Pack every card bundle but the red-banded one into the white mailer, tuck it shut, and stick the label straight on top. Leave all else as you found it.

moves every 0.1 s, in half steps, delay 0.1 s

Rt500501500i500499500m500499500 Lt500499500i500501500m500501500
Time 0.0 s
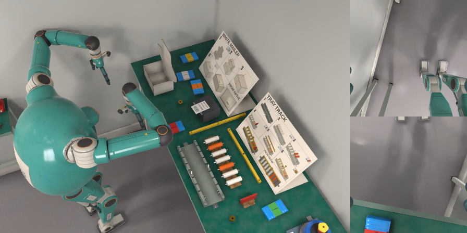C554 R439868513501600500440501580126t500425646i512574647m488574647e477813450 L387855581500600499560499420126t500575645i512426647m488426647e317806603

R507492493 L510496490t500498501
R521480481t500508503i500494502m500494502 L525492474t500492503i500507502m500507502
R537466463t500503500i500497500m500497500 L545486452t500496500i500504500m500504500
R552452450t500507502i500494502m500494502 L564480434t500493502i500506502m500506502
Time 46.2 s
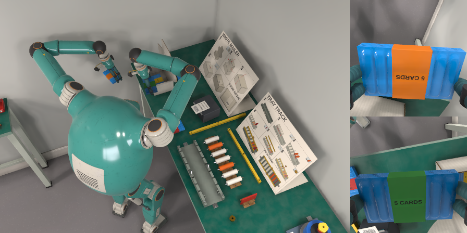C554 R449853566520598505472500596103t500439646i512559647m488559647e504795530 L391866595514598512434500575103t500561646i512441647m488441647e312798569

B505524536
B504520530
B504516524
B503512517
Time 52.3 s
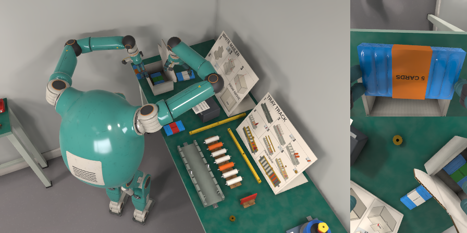C554 R505844578505598518404500529124t500429645i512570647m488570647e537792502 L442865599520598507466500594103t500561646i512441647m488442647e357813592

R591512555500464500500
R584512565501464499500
R574520573501466499500
R565524580501468499500
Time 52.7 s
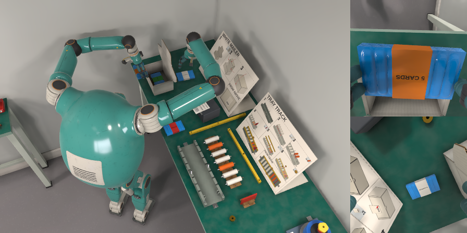C554 R524847591500598517400499503124t500429645i512570647m488570647e536797508 L442865599520598507466500594103t500561646i512441647m488442647e357814592

R548526586501470499500
R532526588501470499500
R507520572500476497500
R482512552501482496500
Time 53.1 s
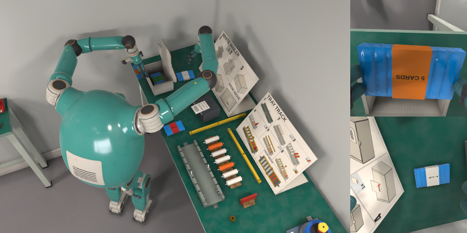C554 R531853608495599516402498482124t500429645i512570647m488570647e525802525 L442866599520598507466500594103t500561646i512441647m488442647e357814592

R478504529503490497500e473496526
R489502509501496499500
hold
hold
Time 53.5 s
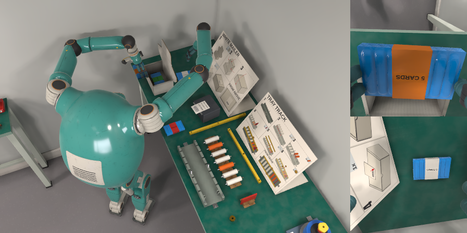C554 R528853611496598517403500477124t500429645i512570647m488570647e521801528 L442865599520598508466500594103t500561646i512441647m488442647e357813592

hold
hold
R499498501
R497498503 L499496501
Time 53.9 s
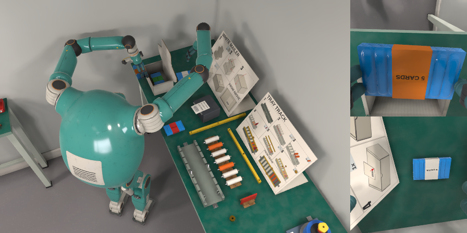C554 R528853611496598517403500477124t500429645i512570647m488570647e521801528 L442866599520598507466500594103t500561646i512441647m488442647e357813592

hold
L499498501
hold
hold
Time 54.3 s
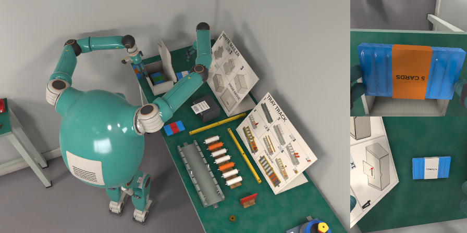C554 R528853612496598517403500477124t500429645i512570647m488570647e521801528 L442865600520598507466500594103t500561646i512441647m488442647e356813592

R490518505 L517506505
R478542509 L537514513500498500500
R464568512 L559520519499496501500
R455586516 L573524525500496500500
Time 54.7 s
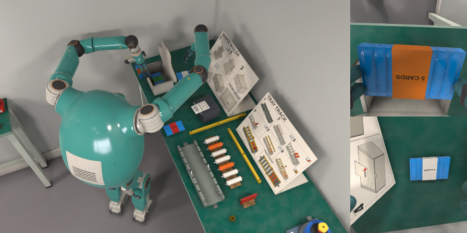C554 R522864614496599517403500477124t500429645i512570647m488570647e520806529 L452868603519598507464501593103t500561646i512441647m488442647e364814591

R450594516 L576532524501496501500
R448594517 L569540523501496501500
R450590519 L549552518
R451590517e465540522 L529564510501498499500
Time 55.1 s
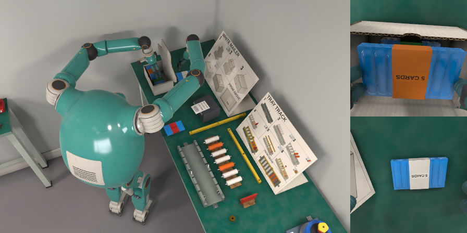C554 R512882617496599517403500477124t500429645i512570647m488570647e514816534 L464877607518598507462500593103t500561646i512441647m488442647e380818587

R462572514 L513564507
R476552511 L506556503
R490530505 L501544501
L500534500
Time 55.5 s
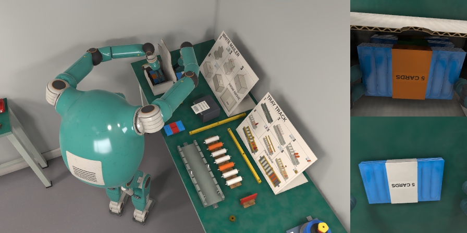C554 R507894619496599517403500477124t500429645i512570647m488570647e509822537 L466889608519598508462500592103t500561646i512441647m488442647e383825585

L500518500
R501498499500502500500 Lt500488501i500508501m500512501
Lt500496501i500503501m500504501
Lt500501500i500499500m500499500
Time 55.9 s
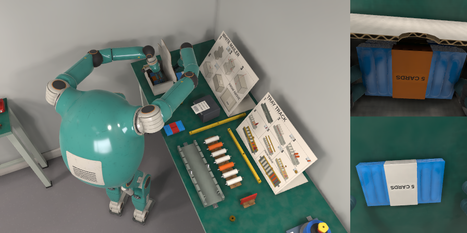C554 R507894619496598517403500478124t500429645i512570647m488570647e509822536 L466891608519598508462500592104t500562646i512441647m488441647e383826584

Lt500502500i500498500m500498500
Lt500503500i500497500m500497500
Lt500504500i500496500m500496500
Lt500504500i500494500m500494500
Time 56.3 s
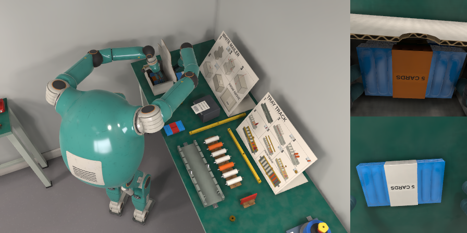C554 R507894619496598517403500478124t500429645i512570647m488570647e509822536 L466891608519598508462500592111t500566646i512438647m488438647e383826584

hold
hold
hold
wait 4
L500496500
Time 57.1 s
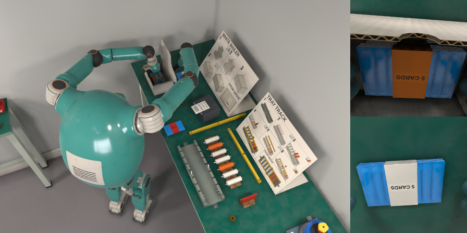C554 R507894619496598517403500478124t500429645i512570647m488570647e509822536 L466891608519598508462500592118t500569646i512433647m488433647e383826584

L499476499
L497452500
L493428499
L490410496500502500500t500496500i500504500m500503500
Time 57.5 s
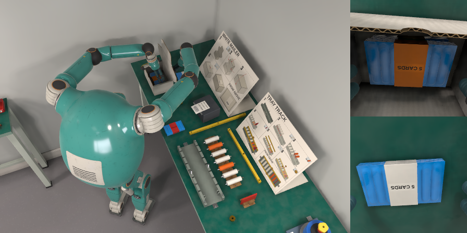C554 R507894619496598517403500478124t500429645i512570647m488570647e509822536 L465882608519598508462500592118t500569646i512433647m488433647e381821586

L487412502506514500500t500488500i500512500m500511500
L486428509514526500500i500512500m500511500
L484444520517530499500t500492499i500511500m500511500
L484452529517532499500t500495499i500512500m500511500
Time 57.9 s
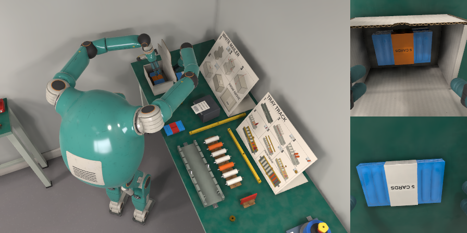C554 R507894619496598517403500478124t500429645i512570647m488570647e509822536 L462866610521597514476492597095t500557646i512445647m488445647e376812589

L487458534518534498500t500496500i500512500m500511500
R500500500 L490462537518534498500t500494500i500512500m500511500
L491462538518534498500t500492500i500512500m500511500
L494460538518532498500t500491500i500512500m500512500
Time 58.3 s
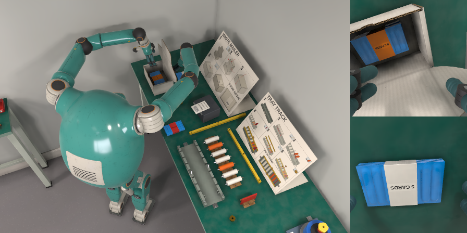C554 R507894619496598517403500478124t500429645i512570647m488570647e509822536 L459857618527594521501478598074t500550646i512460647m488458647e371808590

L497460535517532497500t500491500i500512500m500512500
L498460534517534499500t500491500i500512500m500512500
L504458531517534499500t500491500i500506500m500512500
L507456531518532498500t500488500i500506500m500506500
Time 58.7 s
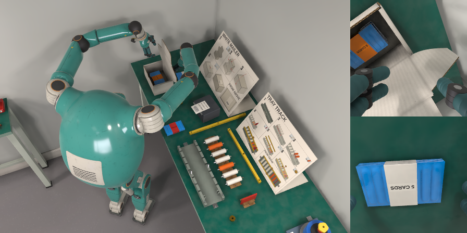C554 R507894619496598517403500478124t500429645i512570647m488570647e509822536 L460848625535591525525466591050t500539646i512473647m488472647e369804591

L507456528518532498500t500488500i500504500m500505500
L508458527518534498500t500488500
L509458525518534498500t500497499i500505499m500505499
L511458527518534498500t500497500i500501500m500501500
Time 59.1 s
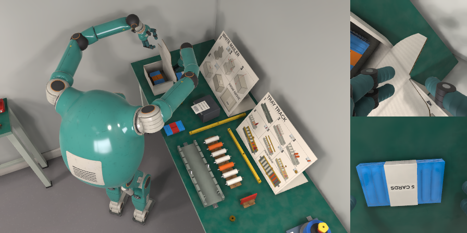C554 R507894619496598517403500478124t500429645i512570647m488570647e509822536 L462837632544586527548452574032t500527645i512478646m488478647e368801590

L511456527518532498500t500498500
L512458525518532498500t500497500m500499500
L511460527518534498500
L508462529518534498500
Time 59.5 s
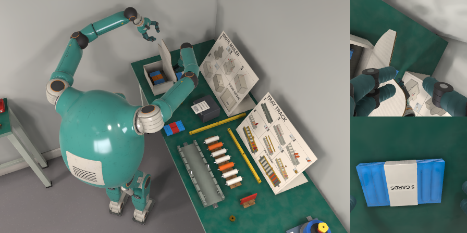C554 R507894619496598517403500478124t500429645i512570647m488570647e509822536 L464828638552581527563442552030t500524646i512478647m488477647e369798590

L505464530517532497500
L504464531517532497500
L502470527516528498500
L502480518511520500500
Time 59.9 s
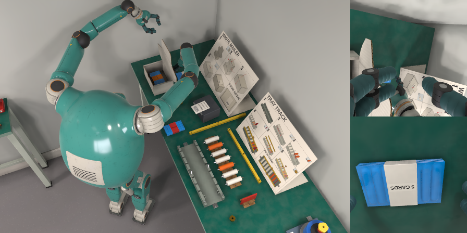C554 R507894619496598517403500478124t500429645i512570647m488570647e509822536 L465821644559577524570437533030t500524646i512478647m488477647e372797589

L502490510506510500500
hold
hold
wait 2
R500502500 L500502500
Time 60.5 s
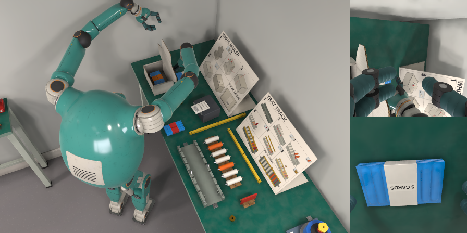C554 R507894619496598517403500478124t500429645i512570647m488570647e509822536 L466820645560577524571436528030t500524646i512478647m488477647e373796589

hold
hold
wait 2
R503504497
R507508496
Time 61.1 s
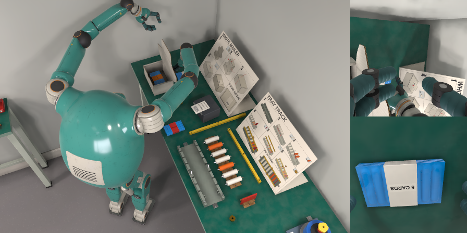C554 R507894619496598517403500478124t500429645i512570647m488570647e509822536 L466820645560577524571436528030t500524646i512478647m488477647e373796589

R507508496
R507508496
R507508496
R506510497
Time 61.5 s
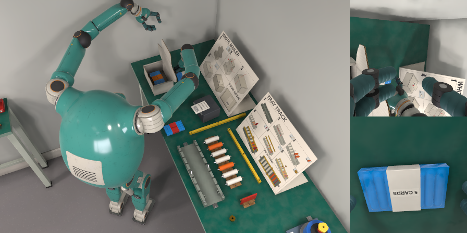C554 R508896618496598517403500478124t500429645i512570647m488570647e510823535 L466820645560577524571436528030t500524646i512478647m488477647e373796589

R501510499
R500512500
R500512500
R500510500
